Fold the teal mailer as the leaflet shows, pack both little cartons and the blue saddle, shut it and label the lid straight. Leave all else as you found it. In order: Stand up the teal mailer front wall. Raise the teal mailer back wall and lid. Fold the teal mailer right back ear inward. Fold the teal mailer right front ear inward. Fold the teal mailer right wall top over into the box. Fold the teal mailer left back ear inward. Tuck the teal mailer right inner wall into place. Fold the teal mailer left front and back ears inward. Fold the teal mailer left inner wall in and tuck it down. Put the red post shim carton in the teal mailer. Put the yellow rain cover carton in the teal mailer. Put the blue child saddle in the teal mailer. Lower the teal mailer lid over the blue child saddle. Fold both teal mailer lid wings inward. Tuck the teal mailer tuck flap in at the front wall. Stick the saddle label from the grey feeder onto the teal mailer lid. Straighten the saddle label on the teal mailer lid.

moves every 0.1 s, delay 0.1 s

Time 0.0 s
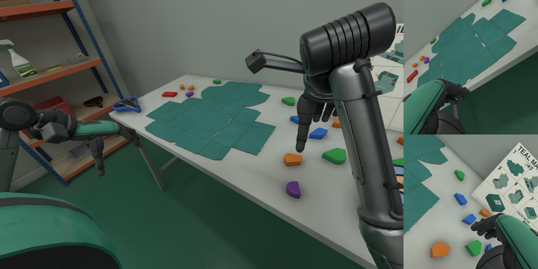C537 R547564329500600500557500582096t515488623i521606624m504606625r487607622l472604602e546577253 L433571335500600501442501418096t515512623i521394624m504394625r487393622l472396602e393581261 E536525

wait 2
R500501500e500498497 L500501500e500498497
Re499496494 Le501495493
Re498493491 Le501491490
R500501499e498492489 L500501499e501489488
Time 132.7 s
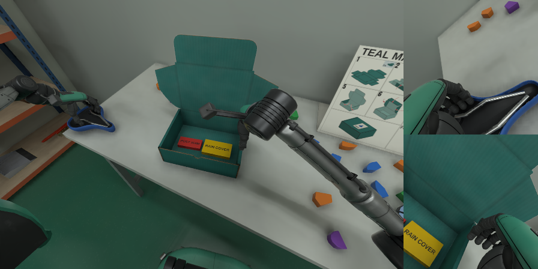C550 R529596329500600504517496599056t515513625i521583626m504585625r488583622l473584609e586584261 L383616378500600500458500409066t515493624i521413626m504413625r488412622l473411609e384555276 E513543

R557498475503492499500i500496500m500495500e555482445 Lt500495500i500503500m500505500r500505500l499503500
R553498477503493499500t500503500i500498500m500499500 Lt500495500m500505500l499502500
R534499485501495499500t501511499i500495500m500498500 Lt500495500i500504500m500505500r500505500l499499499
R513499494t500502500i500498500 Lt500496500i500504500m500505500r500500499l499497498
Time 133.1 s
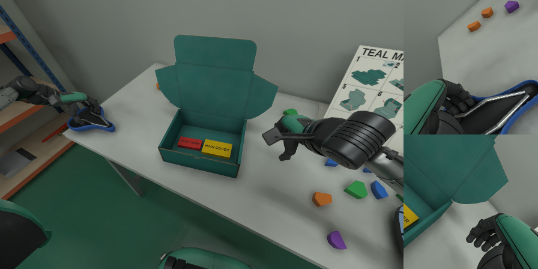C550 R549596320500600509507491599049t515515624i521579626m504580625r488580622l472581609e609578239 L383617378500600500458500409058t515489624i521415626m504417625r488416622l473417611e384555276 E513543

Rt500497500i500501500 Lt500496500i500504500m500505500r500499500l499497498
Ri500502500 Lt500496500i500504500m500505500l499492498
L500500500t500501500i500505500m500505500
Li500505500m500501500
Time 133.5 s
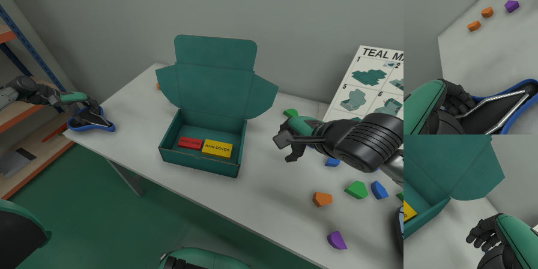C550 R553595319501600508505492600048t515516624i521578626m504579625r488579622l472581609e612575235 L383617378500600500458500409049t515486624i521421626m504423626r488416622l473413610e384555276 E513543

Rt500505500i500495500m500495500r500495500l500496500 Li500506500
Li500506500
Rt500505500i500495500m500495500r500495500l500496500 Lt500496500i500503499m500502499
Rt500504500i500495500m500495500r500495500l500496500 Lt501486499i500506499m500504499r500502500
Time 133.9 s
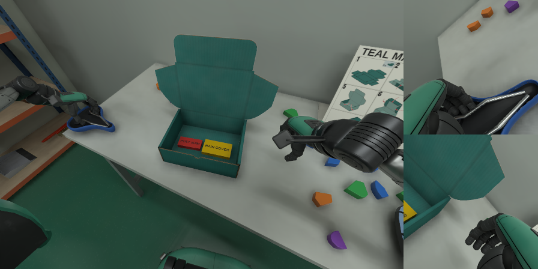C550 R553595319501600508505492600039t515520624i521574626m504574625r488575622l472577609e612575236 L383617378500600500458500409048t515488624i521426626m504424626r488415622l472410609e384555276 E513543

Rt500504500m500496500r500495500l500496500 Lt501477497i499510498m500506499r500503500l500501500
Rt500502500m500499500l500496500 Lt501476495i499511497m500507498
Rt500509498i500494499m500498499 Lt501477495i499514497m500509498r500503500l500501500
Rt500502500i500499500m500499500 Li500515497r500503500l500502501
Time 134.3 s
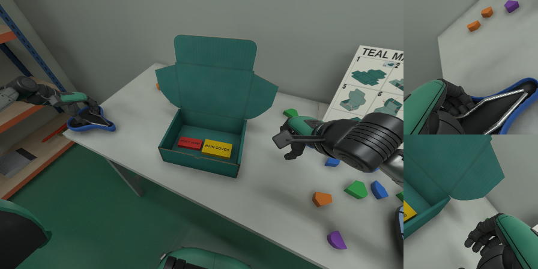C550 R553595319501600508505492600031t515523624i521569626m504571625r488570622l472572609e612575236 L383617378500600500458500409044t516484624i521426625m504425625r488417622l472411609e384555276 E513543

Rt500499500i500501500 Lr500504500
hold
L500495500l500499500
L500487500
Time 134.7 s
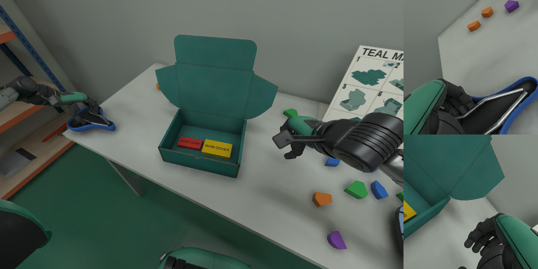C550 R553595319501600508505492600029t515525624i521569625m504570625r488570622l472572609e612575236 L383617378500600500458500409043t516484624i521426625m504426625r488419622l472413610e384555276 E513543

L500473500
L500457500
L504447499
L510446496500499500500
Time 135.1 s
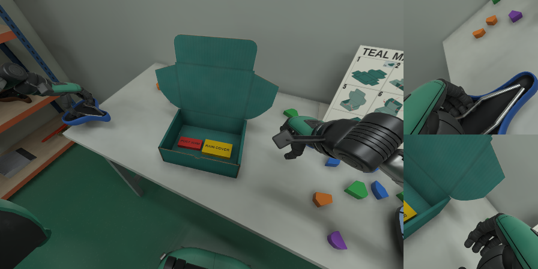C550 R553595319501600508505492600030t515524624i521569625m504569625r488570622l472572609e612575236 L383604378500600500458500409042t516484624i521428625m504426625r487419622l473412610e382551275 E513543

L521456491500498500500
L534471484500496500500t499478495i500512497r500503499
L545484479500496500500
L549492477500496500500
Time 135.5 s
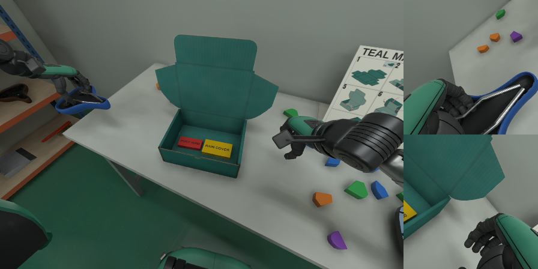C550 R553595319501600508505492600030t515524624i521569625m504569625r488570622l472572609e612575236 L394589373500600500461500408042t515484624i521428625m504427625r487419621l473412610e378540269 E513543

L550496477500496499500
L550498477500495499500e499482493
L550498477499495499500
L550497478500495499500
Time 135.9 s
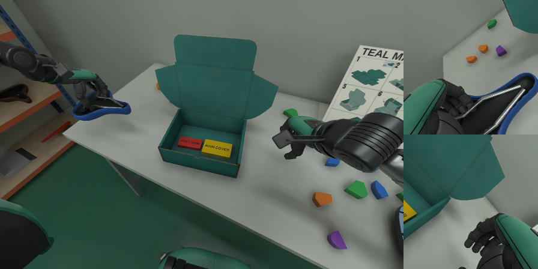C550 R553595319501600508505492600030t515524624i521569625m504569625r488570622l472572609e612575236 L412588365500600500467500406042t515484624i521428625m504427625r487419621l473412610e376527263 E513543

L551497478500496500500
L553498479500497499500
L554498481499498499500
L555499484499498499500
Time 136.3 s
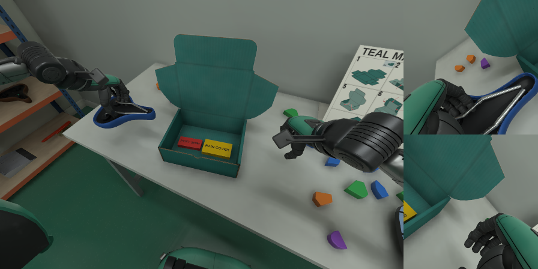C550 R553595319501600508505492600030t515524624i521569625m504569625r488570622l472572609e612575236 L436587354500600500472500404042t515484624i521428625m504427625r487419621l473412610e376529264 E513543

L556500486
L558500486
L559500486
L559500486
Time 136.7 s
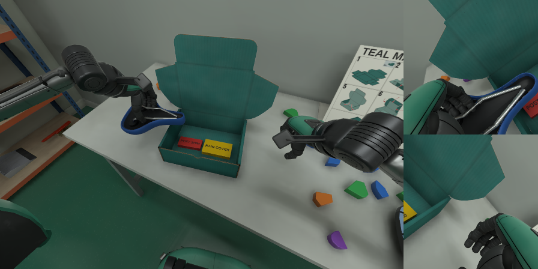C550 R553595319501600508505492600030t515524624i521569625m504569625r488570622l472572609e612575236 L460587348501600500474500403042t515484624i521428625m504427625r487419621l473412610e382551274 E513543

L558500486
L558500486
L554504493
L546511504e540515523
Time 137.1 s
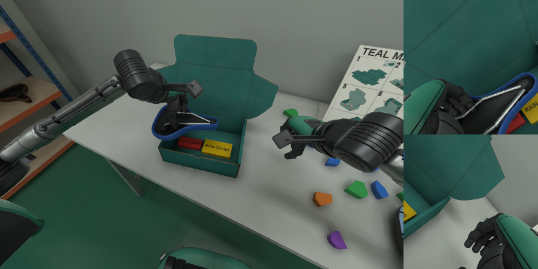C550 R553595319501600508505492600030t515524624i521569625m504569625r488570622l472572609e612575236 L484588343501600500474500403042t515484624i521428625m504427625r487419621l473412610e399568288 E513543

L532512508
L515506505
hold
L498499500
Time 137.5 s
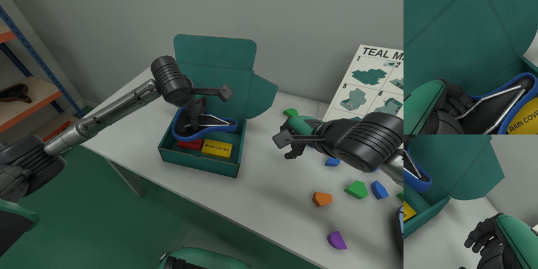C550 R553595319501600508505492600030t515524624i521569625m504569625r488570622l472572609e612575236 L495592346500600499474499403042t515484624i521428625m504427625r487419621l473412610e412572295 E513543

hold
hold
L503507500502501508500
L505517499504502514500
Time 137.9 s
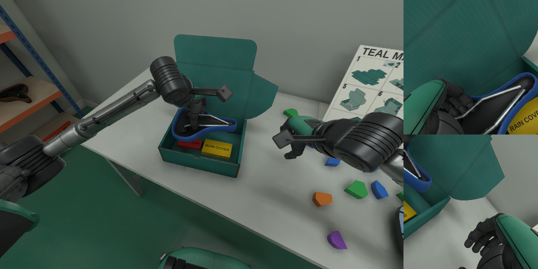C550 R553595319501600508505492600030t515524624i521569625m504569625r488570622l472572609e612575236 L495592346501600499474500404042t515484624i521428625m504427625r487419621l473412610e411572295 E513543

L506526499504502512500
L503530499503501507500
L500530499501500504500
L500526499
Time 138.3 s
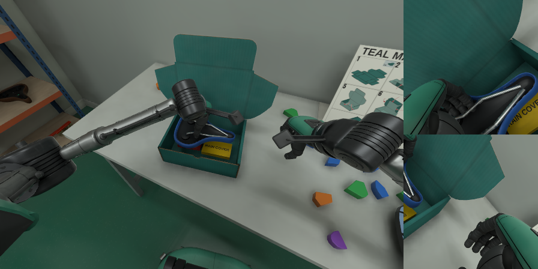C550 R553595319501600508505492600030t515524624i521569625m504569625r488570622l472572609e612575236 L496604346485599505472500404042t515484624i521428625m504427625r487419621l473412610e416574296 E513543

L500521499500500500500
L500515499
L500508499
L500503500t500483497i500508498m500506498r500502500
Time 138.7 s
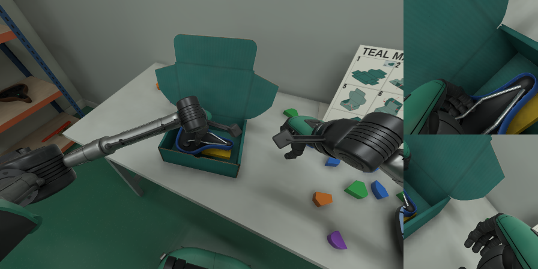C550 R553595319501600508505492600030t515524624i521569625m504569625r488570622l472572609e612575236 L496612346484599504472500404042t515484624i521428625m504427625r487419621l473412610e416577294 E513543

Lt500494500i500503500m500502500r500501500
Lt500501500i500499500m500499500r500499500
Lt500501500i500499500m500499500r500499500
Lt500501500i500498500m500498500r500498500l500498499
Lt500502500i500498500m500498500r500497500l500497499
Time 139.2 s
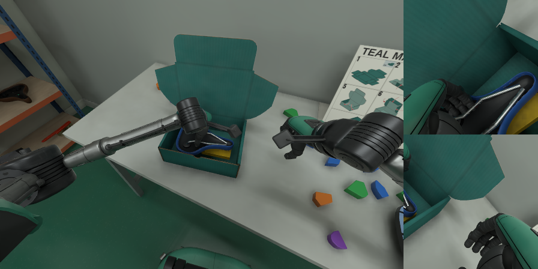C550 R553595319501600508505492600030t515524624i521569625m504569625r488570622l472572609e612575236 L496612346484599504472500404046t515486624i521426625m504425626r487418621l473412610e416577293 E513543

Lt500505500i500493500m500493499r500494500l500493498
Lt500506500i500489500m500490499r500494500l499492497
Lt500503500m500493500r500497500
Li500497500m500498500r500501500l500498499
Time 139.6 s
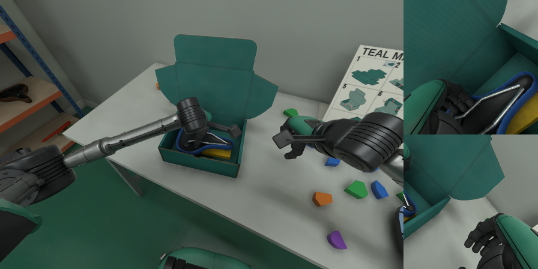C550 R553595319501600508505492600030t515524624i521569625m504569625r488570622l472572609e612575236 L496612346484599504472500404060t515491624i521417625m504416625r487412621l472405607e416577293 E513543

Lt500499500r500503500l500501501
Lr500503500l500502501
Ll500504502
Ll500504501
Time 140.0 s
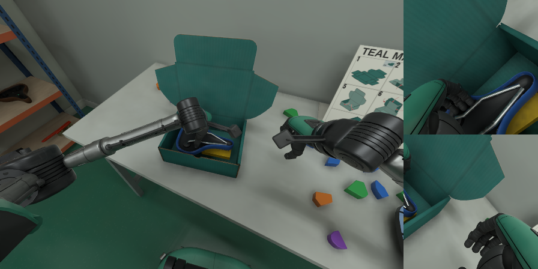C550 R553595319501600508505492600030t515524624i521569625m504569625r488570622l472572609e612575236 L496612346484599504472500404060t515491624i521416625m504416625r487414621l472406608e416577293 E513543

Ll500504501
L500497499t500503500i500497500m500497500r500498500l500499500
L499482496r500497500l500499500
L498466494r500498500l500501500e499489508
L498458493t500504500i500496500m500496500r500496500l500499500
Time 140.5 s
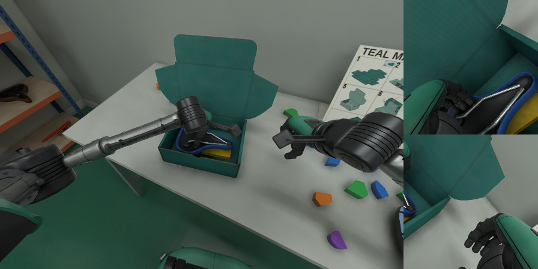C550 R553595319501600508505492600030t515524624i521569625m504569625r488570622l472572609e612575236 L496610345484599504472500404064t515493624i521413625m504413625r487413621l472408608e416577294 E513543

L498460493i500497500
L499475494l500499500
L500490498l500499500
hold
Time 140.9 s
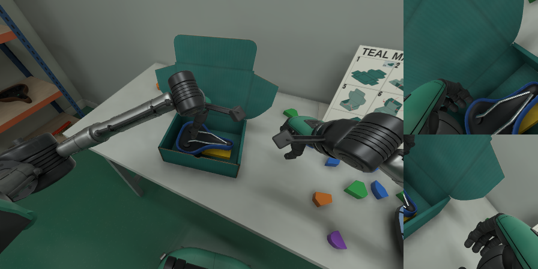C550 R553595319501600508505492600030t515524624i521569625m504569625r488570622l472572609e612575236 L495595342484599505472500404071t515496624i521410625m504410625r487409621l472408608e416573297 E513543

hold
hold
B498506498
B495515494
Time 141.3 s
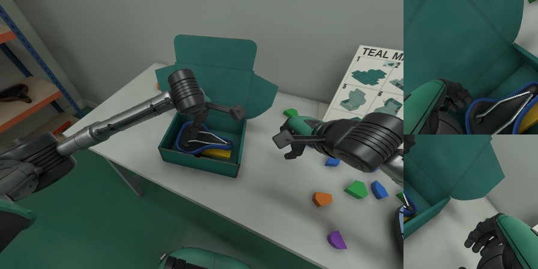C550 R553595319501600508505492600030t515524624i521569625m504569625r488570622l472572609e612575236 L495595342484599504472500404072t515496624i521410625m504410625r487409621l473408608e416573297 E513543

B492526490
B490535486
B488543483
B486548481
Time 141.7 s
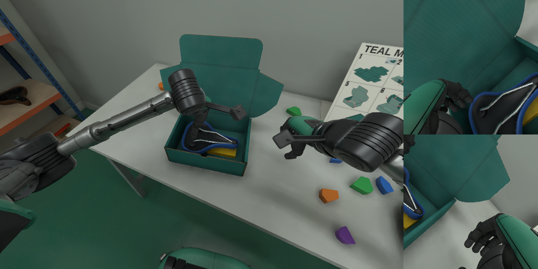C550 R552595319500600508505492600030t515524624i521569625m504569625r488570622l472572609e611575236 L495595342484599504472500404072t515496624i521410625m504410625r487409621l473408608e416573298 E513543

R499500500 B486550481
B486548482
B487544483
B489538485
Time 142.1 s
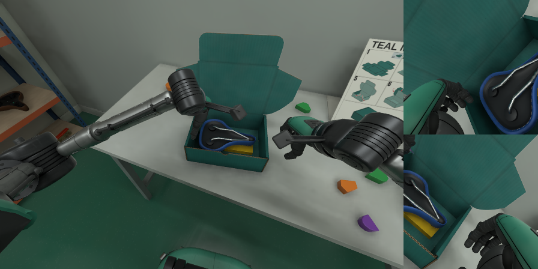C550 R553595319501600508505492600030t515524624i521569625m504569625r488570622l472572609e612575236 L495595342484599505472500404072t515496624i521410625m504410625r487409621l473408608e417573298 E513543

B491530488
B494520492
hold
L502499500
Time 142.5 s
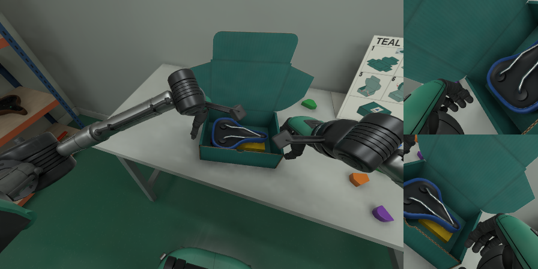C550 R553595319501600508505492600030t515524624i521569625m504569625r488570622l472572609e613575236 L495595342484599504472500404072t515496624i521410625m504410625r487409621l473408608e417573297 E513543

hold
hold
hold
hold
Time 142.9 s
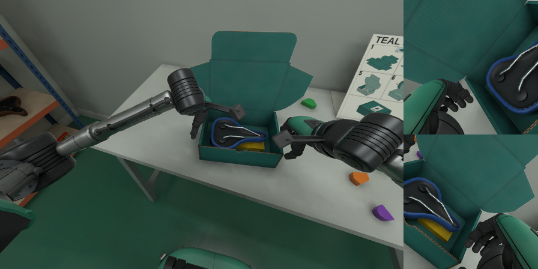C550 R552595319500600508505492600030t515524624i521569625m504569625r488570622l472572609e611575236 L495595342484599504472500404072t515496624i521410625m504410625r487409621l473408608e415573297 E513543

R479503506499501500500t500501500i500499500 L503490506498518495500
R459507513t500506499i500497499m500498499r500499500l500499500 L507481513495535491500
R448509517498501500500t500501500i500499500m500499500 L506476518494543489500
R451512515498502500500t500508498i500496499m500498499r500496500l500496500 L505475519495543487500
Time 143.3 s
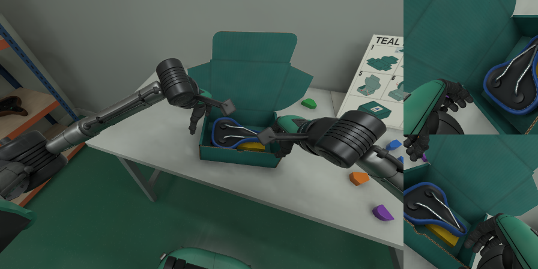C550 R544597321500600507506493600027t515526624i521568625m504569625r488569622l472571609e605580243 L496591345490599504450499414072t515497624i521410625m504410625r487409621l473408608e411570297 E513543

R467519510t500499501i500500501m500499501r500497500l500498500 L501471521497543484500
R484527505t500501500i500499500m500499500r500495500l500495500 L495466523500541480500i500499500
R495531501t501512497i499493498m500496499 L484460527505534474500
R499529500t500502501i500496500m500496500r500495500l500495500 L474457530507526469500t500501500m500499500r500499500
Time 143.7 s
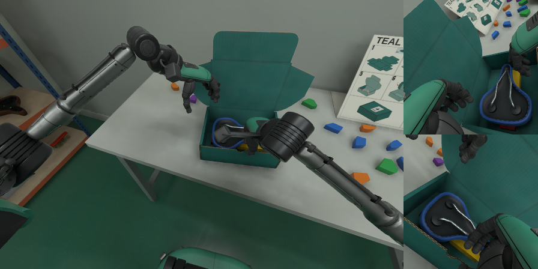C550 R530605325501600506508494600023t515528624i521566625m504567625r488565622l472568609e594586251 L498580353512599499410511458072t515497624i521410625m504410625r487409621l473408608e408566297 E513543

R500519500t499500502i500498501m500496501r500494500l500494500 L464458531509518467500
R500506500500500500500t499498502i500499501m500497501r500494500l500494500 L463461530508511466500
Rt500504500i500496500m500495500r500494500l500494500 L474469529502502464500
Rt500506500i500495500m500495500r500494500l500494500 L489477527494494463500
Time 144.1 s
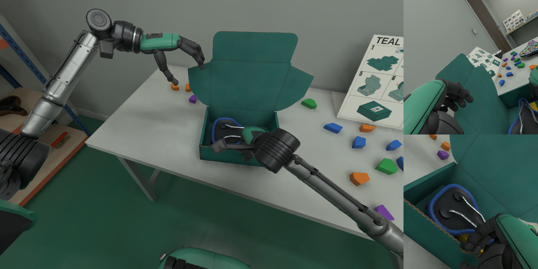C550 R530613326501600506508494600015t515532625i521562625m504563625r488558622l472561609e594588248 L486561365555584502417555488073t515497624i521409625m504409625r487408621l473408608e408568295 E513543

R501500500t500505500i500495500m500495500r500494500l500494500 L506487522486487466500
Rt500505500i500495500m500495500 L518495517481483469500
Ri500495500m500494500 L527500513479482472500
Rt500500499i500495500m500494500 L530502510479483475500
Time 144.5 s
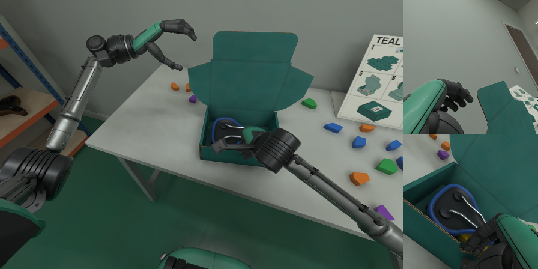C550 R530613325501600506508494600004t515537625i521556625m504557626r488552622l472554610e594588248 L486554374585553502450582472073t515497624i521409625m504409625r487408621l473408608e416579292 E513543

Rt501514495i500494497m500497498r500497498l500498500 L532505506486488484500
Rt503528487i499487493m501495496r500495498 L533508503494495493500
Rt505540478i498481489m501492494r501494497 L534508501
L532508500e515502504
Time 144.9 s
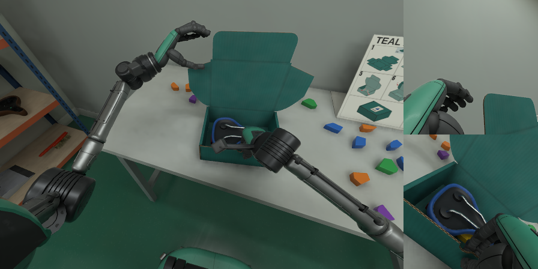C550 R530613325501600505507495600000t515540624i521553625m504553625r487551622l472552610e594588248 L501554379596527511483582445074t515497624i521409625m504409625r487408621l473408608e425589287 E513543

Rt505537479r501493497l501499499 L519505500500499500500
L507502499
Rl501498499
Rr502493497
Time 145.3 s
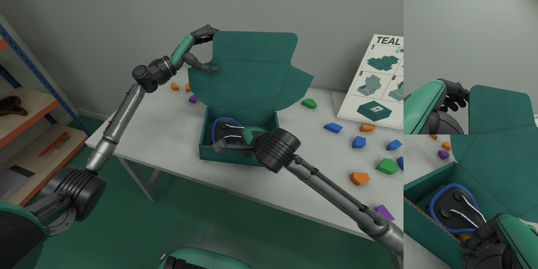C550 R530613325501600505507495600000t516541624i522553625m504552624r487551622l473551609e594588248 L509557379596526511484582445074t515497624i521409625m504409625r487408621l473408608e429589288 E513543

L500500500
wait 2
R501498500
Re503497502
hold
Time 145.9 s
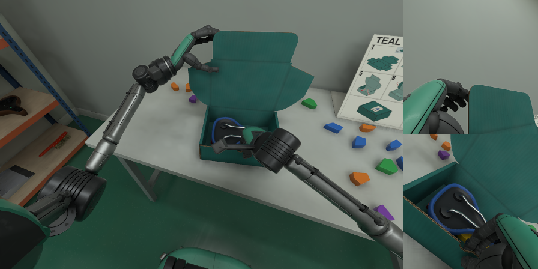C550 R530613325501600505507495600000t516541624i522553625m504552624r488551622l473551609e594588248 L509557379596526511484582445074t515497624i521409625m504409625r487408621l473408608e429589288 E513543

hold
hold
R500502499 L499499495513503500500t500499500i500501500m500501500r500501500l500499500
R500506499 L498499491526507500500t500498500i500502500m500502500r500502500l500501500
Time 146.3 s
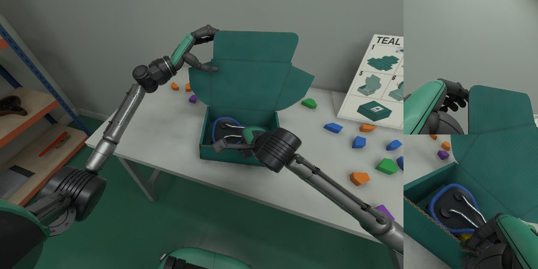C550 R530612325501600505507495600000t516541624i522553625m504552624r488551622l473551609e595587249 L509557379596526511484582445074t515497624i521409625m504409625r487408621l473408608e429589288 E513543

R500508500 L498499490532508500500t501494500i500504500
R501511500 L498499490532507500500t500498500i500503500m500502500r500503500l500502501
L499501490532506500500t500495500i500504500m500502500
L499502490533505500500t499487500i500507500m500504500r500504500l500504501
